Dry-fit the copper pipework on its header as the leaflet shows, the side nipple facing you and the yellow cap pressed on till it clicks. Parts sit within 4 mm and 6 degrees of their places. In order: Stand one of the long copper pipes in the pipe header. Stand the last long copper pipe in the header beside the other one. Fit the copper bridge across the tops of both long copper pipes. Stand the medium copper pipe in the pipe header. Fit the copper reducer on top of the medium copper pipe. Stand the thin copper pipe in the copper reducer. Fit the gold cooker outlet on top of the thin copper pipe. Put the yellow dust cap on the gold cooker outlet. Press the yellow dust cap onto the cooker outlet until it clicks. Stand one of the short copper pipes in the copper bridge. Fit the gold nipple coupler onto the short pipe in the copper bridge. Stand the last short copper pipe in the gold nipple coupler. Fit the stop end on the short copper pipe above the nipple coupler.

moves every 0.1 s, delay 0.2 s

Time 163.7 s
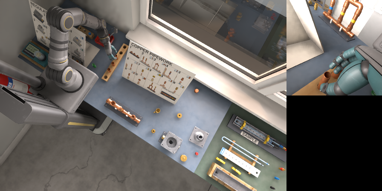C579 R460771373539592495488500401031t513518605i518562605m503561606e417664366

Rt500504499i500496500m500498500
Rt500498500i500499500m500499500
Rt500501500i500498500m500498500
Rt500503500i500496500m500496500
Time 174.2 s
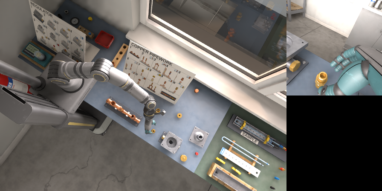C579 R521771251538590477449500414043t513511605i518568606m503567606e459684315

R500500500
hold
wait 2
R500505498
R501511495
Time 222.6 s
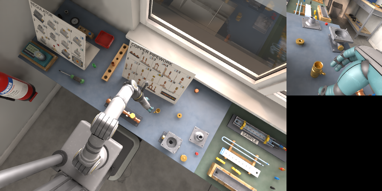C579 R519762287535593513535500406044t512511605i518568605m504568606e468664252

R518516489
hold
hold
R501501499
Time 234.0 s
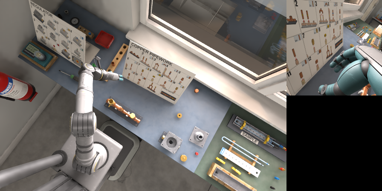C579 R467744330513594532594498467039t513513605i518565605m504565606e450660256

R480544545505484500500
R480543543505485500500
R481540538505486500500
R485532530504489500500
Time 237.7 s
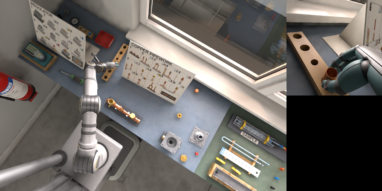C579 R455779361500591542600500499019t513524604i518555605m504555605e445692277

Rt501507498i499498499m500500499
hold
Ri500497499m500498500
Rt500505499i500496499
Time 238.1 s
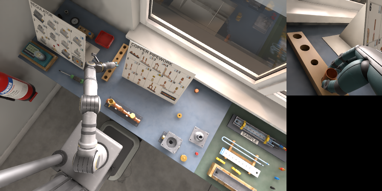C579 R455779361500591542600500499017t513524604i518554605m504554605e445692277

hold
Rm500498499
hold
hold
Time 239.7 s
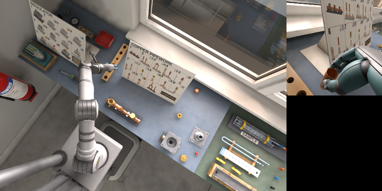C579 R458756348509590543598500480016t513524604i518554605m503554605e447672268

R509443458499514500500
R509444457499513500500
R508445455499512500500
R508447452499511500500
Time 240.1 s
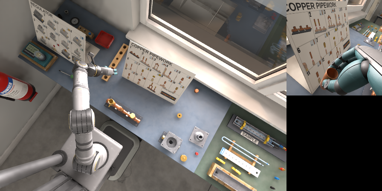C579 R461738335516589542593500464016t513524604i518554605m503554605e447659256

R507451448499511500500
R506457444499510500500
R505465440499509500500
R503474436499507501500
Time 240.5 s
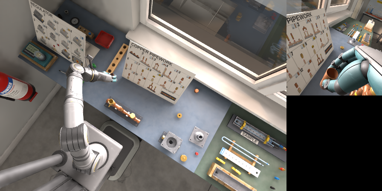C579 R464720319521590539588500453016t513524604i518554605m503554605e445649241

R501484436498505501500
R499493439498504501500
R499499452498504501500
R499502465499505501500
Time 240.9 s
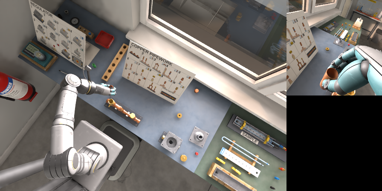C579 R465711299524590537584500446016t513524604i518554605m503554605e438643221

R500502481
R500501491
hold
hold
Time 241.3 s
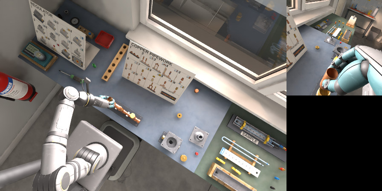C579 R464711286525590535581500442016t513524604i518554605m503554605e433644209

hold
Rt499505499
hold
hold
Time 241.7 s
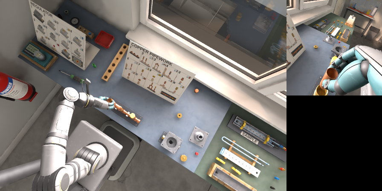C579 R464711285525590534581500441016t513524604i518554605m503554605e432644208

R502501501
hold
hold
hold
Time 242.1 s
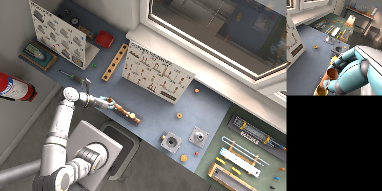C579 R464711285525590534581500441016t511524604i518553605m503554605e432644208

hold
R500500501499500500500
R499500502498500501500
R498501504497500502500
R497502504497500503500t502505499
R498504503
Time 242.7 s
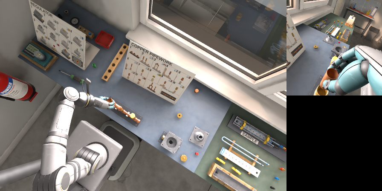C579 R463711285525591533581500441016t511524604i518553605m503554605e433644210

R499505502
R500506501499500501500
R501507500
R501507500
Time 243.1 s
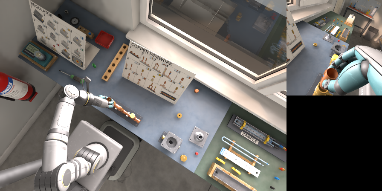C579 R462712286523592531581500441017t512524604i518553605m503554605e434643212

R501507500
R501507500
R501507500
R501507500
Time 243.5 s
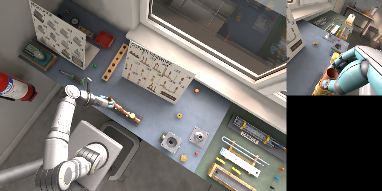C579 R462715286522593531581500441017t512524604i518553605m503554605e434643213

R501507500
R501507500
R501506500
R501505500
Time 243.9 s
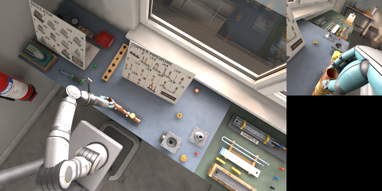C579 R462717286522593531581500441017t512524604i518553605m503554605e435643214

hold
hold
hold
hold
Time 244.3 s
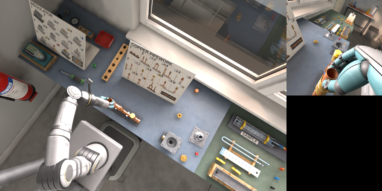C579 R462719286522593531581500441017t512524604i518553605m503554605e435643215

Rt500503500i500499500m500499500
Rt500501500i500499500m500499500
Rt500499500i500501500m500501500
Rt500498500i500502500m500502500
Rt500498500i500503500m500503500
Rt500497500i500503500m500503500
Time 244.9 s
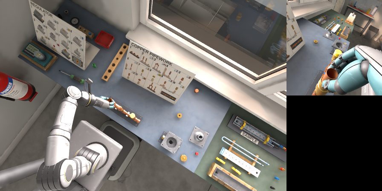C579 R462719286522593531581500441019t512523605i518554605m503555605e435643215

Rt500496500i500505500m500505500
hold
Rt501497500
hold
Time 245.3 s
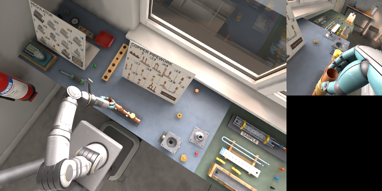C579 R462719286522593531581500441027t512520605i518559605m503559605e435643215

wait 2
R501497500t500495500i500505500m500505500
R500491499t500494500i500506500m500506500
R501487499500498500500
R504486501501495499500
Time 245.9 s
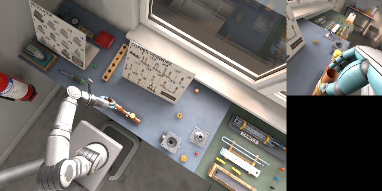C579 R462718286522593531581500441035t513515605i518563605m503563605e435643215

R515487507502490499500i500501500
R529486514503485498500
R544490519503482498500
R554499521503479498500
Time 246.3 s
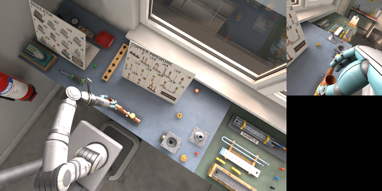C579 R464714287521592533585500447042t513512605i518567605m503567605e434643211

R558512521502478499500
R557524522502479499500
R553534523501480500500
R548541526500481500500
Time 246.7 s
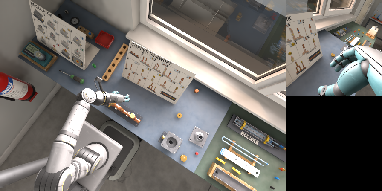C579 R481714294513591540595500468042t513512605i518567605m503567605e434643210

R542544527500483500500
R536544528500485500500
R529538524500487500500
R521531519500490500500
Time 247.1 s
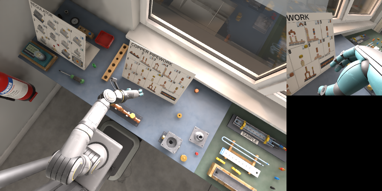C579 R496727302505591541599500488042t513512605i518567605m503567605e442643220

R513520512500493500500
R507511507
hold
hold
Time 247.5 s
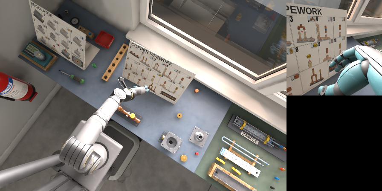C579 R502736308501591541600500499042t513512605i518567605m503567605e450646231

hold
B500499500
B501493500
B504482500
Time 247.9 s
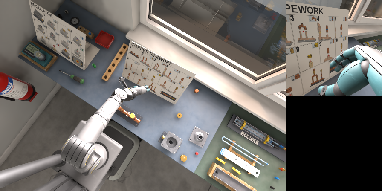C579 R503737309500591541600500499042t513512605i518567605m503567605e451647232

B507469499
B509457499
B511448499
B512442498
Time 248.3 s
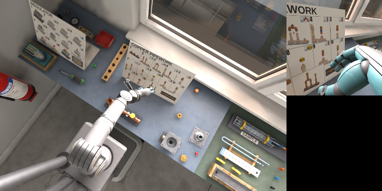C579 R512737305501591541600500499042t513512605i518567605m503567605e458647229

R501500500 B513439498
B513439499
B512441499
B510447499
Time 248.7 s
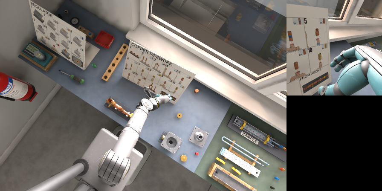C579 R537737295501591542600500499042t513512605i518567605m503567605e481647220

B509455499
B507466499
B505478499
hold
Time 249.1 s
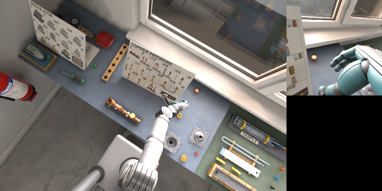C579 R558737286501591542600500498042t513512605i518567605m503567605e503647211

hold
hold
hold
hold
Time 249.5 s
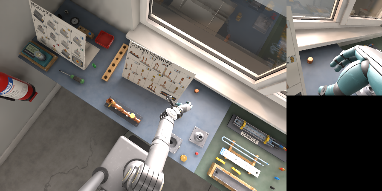C579 R561737285501591541600500498042t513512605i518567605m503567605e508647209

hold
hold
R507505504500497500500
R514512509500493500500
R526522517500488500500
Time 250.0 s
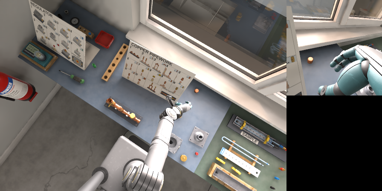C579 R561737285501591541600500498042t513512605i518567605m503567605e508647209

R535529523500485500500
R542534528500482500500
R546538529500480500500
R548540529500478500500
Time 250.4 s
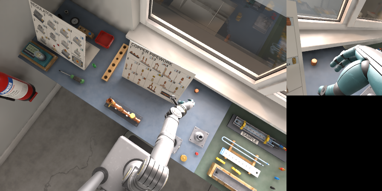C579 R567743290496591541600500509042t513512605i518567605m503567605e514650214

R548542529500478500500
R547544528501479501500
R545547527502480501500
R541548523503482501500
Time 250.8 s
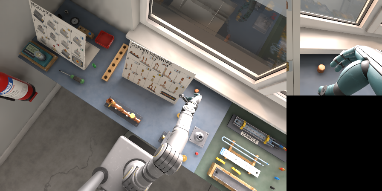C579 R582756299487591539595500532042t513512605i518567605m503567605e529662224

R536546520504484501500
R528538515504487501500
R520528511503490501500
R511517507
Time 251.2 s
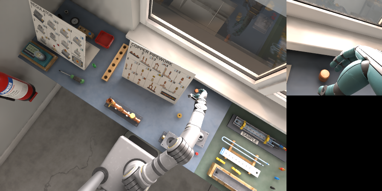C579 R595771307477590536586501552042t513512605i518567605m503567605e544682227

hold
hold
R501500500
hold
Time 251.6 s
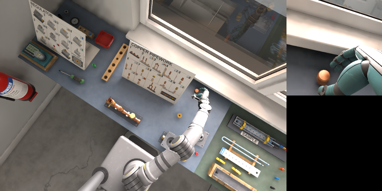C579 R600779310473589536581501559042t513512605i518567605m503567605e548694229

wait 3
R500499500
hold
hold
R500506504
R500513508t500503500i500497500m500497500
R499519510t500504500i500498500m500499500
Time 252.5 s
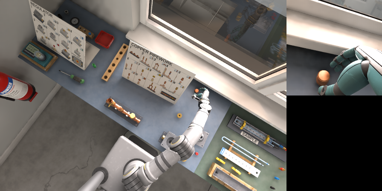C579 R600779310473589537581500559042t513512605i518567605m503567605e548694229

R498519509t500506499i500496499m500498499
R498513506t500501500i500499500m500499500
Rt500504500i500497500m500498500
Rt500499500i500500501m500499500
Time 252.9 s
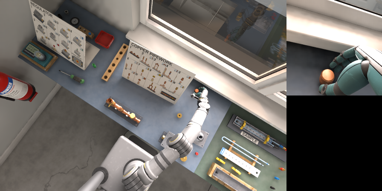C579 R600784313473589536581500559037t513515604i518564605m503565605e547700231

Rt500502500i500498500m500498500
R500500500t500506500i500493500m500493500
Rt500510500i500494500m500489500
Rt500504500i500494500m500495500
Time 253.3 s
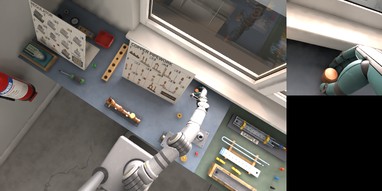C579 R599785314473589537581500559033t513517604i518563606m503563605e547702232

Rt500499500i500499500m500498500
Rt500504499i500496499
Rt500507499
Ri500496499
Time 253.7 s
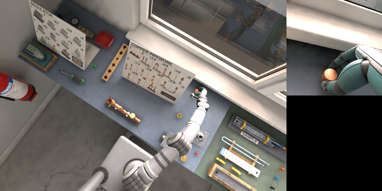C579 R600785314473589537581500559023t513521605i518557606m503557605e547702232

Rm500498499
hold
hold
R500490499
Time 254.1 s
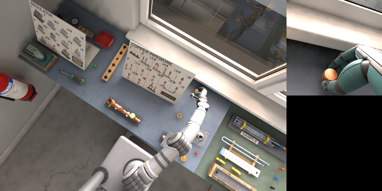C579 R599785314473589537581500559022t513522605i518557605m503556605e547702232

R498479498500502500500
R492463493500505499500
R485452487499509499500
R475445480498511499500
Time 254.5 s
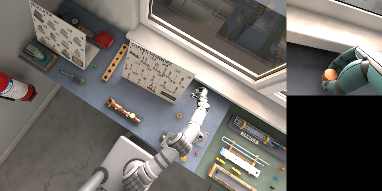C579 R599782313474589537581500558022t513522605i518557605m503556605e547699232

R468445474498513499500
R461447470498513499500
R456451469498513500500
R452454469499512500500
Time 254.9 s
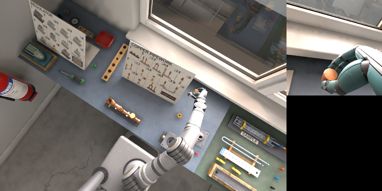C579 R591765307480590539588500547022t513522605i518557605m503556605e542678227

R449458470499510500500
R446461470500509501500e447456474
R444464471501507501500e446462472
R442466473501506501500e448469467
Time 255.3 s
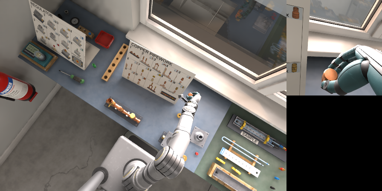C579 R573748297486590540594499535022t513522605i518557605m503556605e523655218

R440468475502505501500
R439471477502504501500
R437473479501504501500
R436474481501503502500
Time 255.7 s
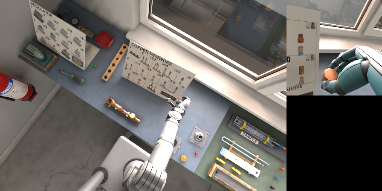C579 R557738290488589543596499529022t513522605i518557605m503556605e510647210

R435475483501503502500
R434476485t501506498i499496499
R433477487501503501500
R432478489
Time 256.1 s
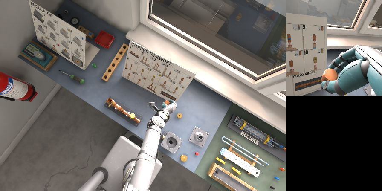C579 R536729284489588545597499525022t513522605i518557605m503556605e497643195

R432478491500503501500
R431479494500504501500
R431479496500504501500
R430480497499504501500
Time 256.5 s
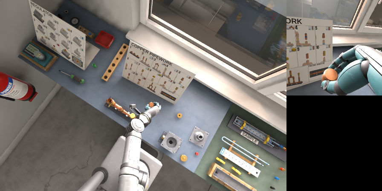C579 R514722281490588546598499522022t513522604i517557605m503556605e491644183

R429480498499505501500
R429481500499506501500
R429482501499506501500
R433483502499508500500
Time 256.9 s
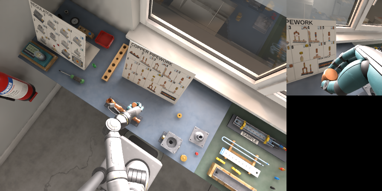C579 R491715280493588546599499516022t513522604i517557605m503556605e490644182

R439485502499509500500
R454489502499510500500
R470493502499509501500
R485497501
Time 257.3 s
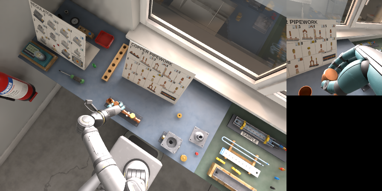C579 R469710280498589546600499507022t513522604i517557605m503556605e491643195

hold
R499499500500501500500
hold
hold
